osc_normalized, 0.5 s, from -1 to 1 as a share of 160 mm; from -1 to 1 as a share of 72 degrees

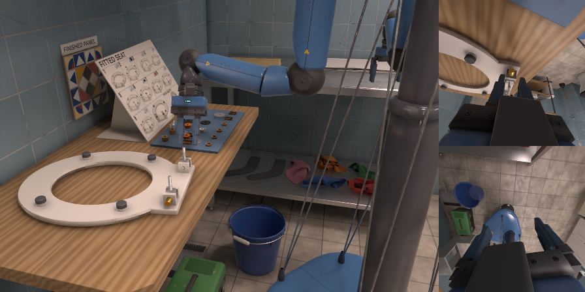R 270 -442 112, 0 0 -100, -57 -82 0, 94. L 266 470 83, -34 31 -89, -66 -75 -1, 30. Base. Camera -577 928 509, 75 -50 -42, -56 -83 -2

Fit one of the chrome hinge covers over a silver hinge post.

[0.000, 0.000, 0.000, 0.000, 0.000, 0.000, -1.00, 0.289, -0.322, 0.120, -0.029, -0.133, 0.168, -0.24, 0.000, 0.000, 0.000]
